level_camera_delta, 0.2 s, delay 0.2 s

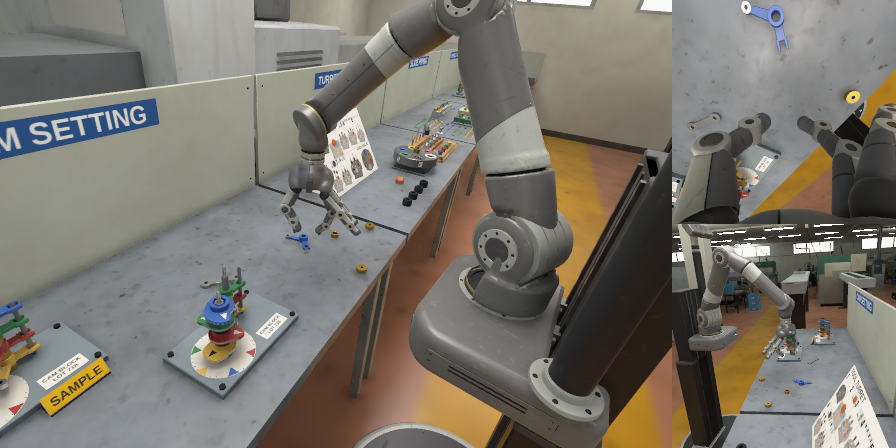R -31 493 838, 0 100 -5, 100 0 -2, 36, tips 0 -30 176, 30 121 160, 0 29 178, -30 125 157. Base. Camera 1482, 4 50 87, 100 -9 0

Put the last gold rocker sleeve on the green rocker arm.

R545533600504505500501t500500500i500505495m500500500r500499500
